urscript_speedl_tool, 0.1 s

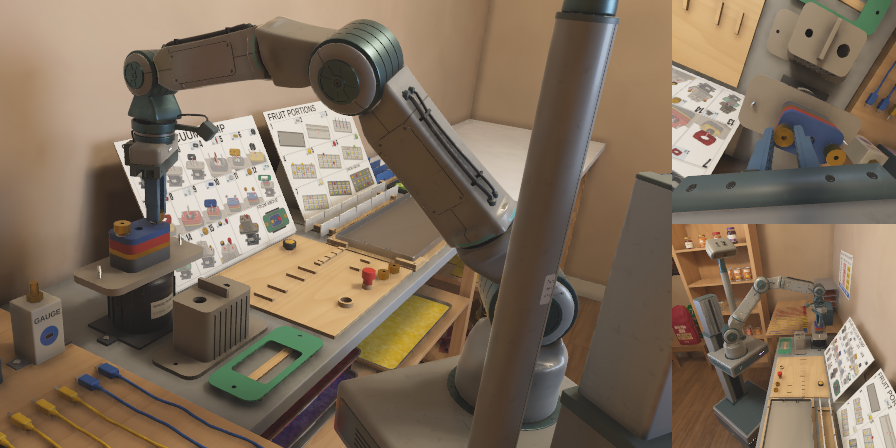R -267 366 958, 0 100 0, -1 0 -100, 24. Base. Camera 563, 3 35 93, 100 -9 0

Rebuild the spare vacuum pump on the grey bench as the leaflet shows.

speedl(in_tool([0.009, -0.004, 0.000, 0.00, 0.00, 0.00]), a=5)
rq_move(165)
set_base([0.000, 0.000, 0.00])
